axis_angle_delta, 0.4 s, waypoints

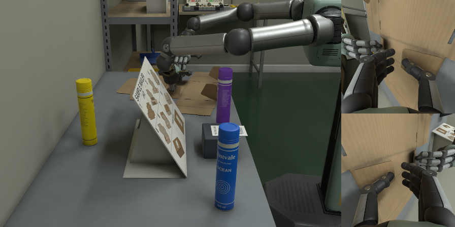R 699 -71 54, 1 76 -65, 2 65 76, 16, tips 0 -18 146, 23 16 147, 0 16 147, -23 16 147. L 698 61 55, -2 -77 -64, 1 64 -77, 16, tips 0 18 145, 23 -16 147, 0 -16 147, -23 -16 147. Base. Camera 378 1672 624, 19 -89 -40, -98 -20 -1

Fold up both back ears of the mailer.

right position: -0.1 -2.5 3.1; rotation: -1.00 -0.03 0.01 4.0; gripper: 2.0; thumb: 0.0 -0.3 0.1; index: 0.0 0.0 0.0; middle: 0.0 0.0 0.0; ring: 0.0 0.0 0.0
left position: 0.0 2.4 3.1; rotation: 1.00 -0.06 0.00 4.4; gripper: 2.0; thumb: 0.0 0.4 0.0; index: 0.0 0.0 0.0; middle: 0.0 0.0 0.0; ring: 0.0 0.0 0.0
base: 0.0 0.0 0.0
